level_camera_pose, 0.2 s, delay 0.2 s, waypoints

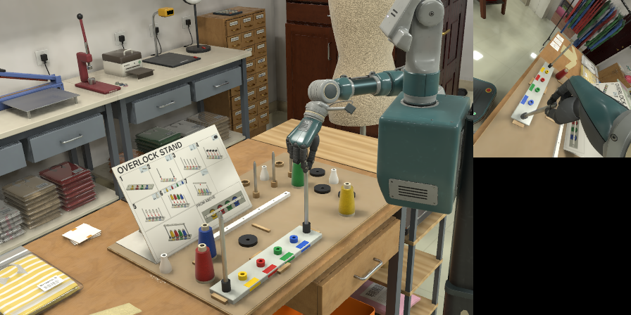R 160 697 1493, -1 100 0, -67 -1 -74, 0, tips 14 35 125, 17 54 126, 7 45 70, -10 41 62, -21 40 56. Base. Camera 941, -2 40 92, 100 6 0
R540674623499600500433499426000t500500500i500500500m500500500r500500500l500500500 B500500500

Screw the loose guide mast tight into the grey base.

R540674624498600501433499426007t501495500i498506500m500500499r500500499l500500499
